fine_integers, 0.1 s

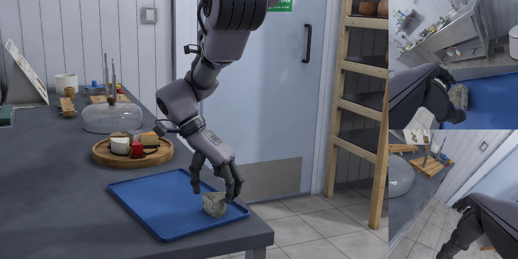R 617 82 148, 0 0 -100, 100 0 0, 96, tips 15 -12 123, 26 105 124, 5 106 125, -16 106 122, -40 102 103. L -52 222 51, 0 0 -100, 68 73 0, 64, tips 15 -7 125, 24 -86 126, 5 -86 125, -11 -40 66, -27 -38 59. Base. Camera -915 482 466, 93 -23 -29, -24 -97 0
61726,8223,14835,22212,22211,3,9600,1501,-1203,12307,2592,10541,12444,500,10632,12533,-1610,10617,12175,-3972,10201,10319,-5172,22227,5086,11462,29217,-27,6429,1478,-707,12472,2408,-8641,12572,500,-8631,12545,-1131,-4016,6601,-2708,-3773,5905,0,0,0

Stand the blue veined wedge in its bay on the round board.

61718,8215,14833,22221,22214,6,9600,1499,-1201,12307,2591,10539,12445,500,10631,12533,-1610,10615,12175,-3972,10200,10320,-5215,22177,3762,11462,29219,-15,6085,1478,-1060,12472,2408,-8537,12522,500,-8418,12546,-1139,-4023,6581,-2733,-3767,5914,5,-18,1
